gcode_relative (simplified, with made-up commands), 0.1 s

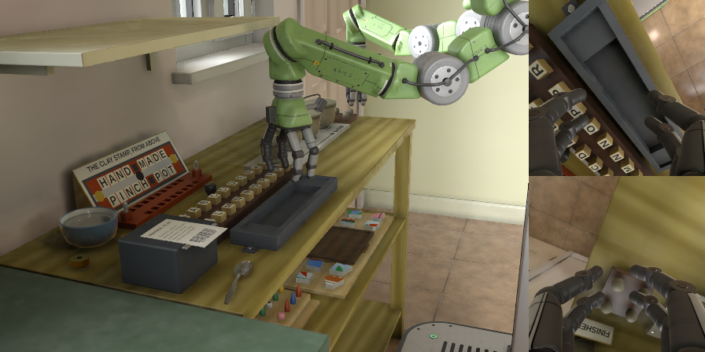R 472 -447 64, 0 0 -100, -43 90 0, 31, tips 19 -24 147, 18 23 147, -18 23 147, -18 -23 147. L 383 358 79, 0 0 -100, -82 57 0, 73, tips 19 45 146, 18 -44 146, -18 -44 146, -18 45 146. Base. Camera -61 1462 453, 39 -87 -31, -91 -40 -3

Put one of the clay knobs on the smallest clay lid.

T1 G91 G1 X-0.2 Y0.7 Z-6.8 A0.0 B0.0 C0.0 S31.4
T2 G91 G1 X0.0 Y0.0 Z0.0 A0.0 B0.0 C0.0 S73.8
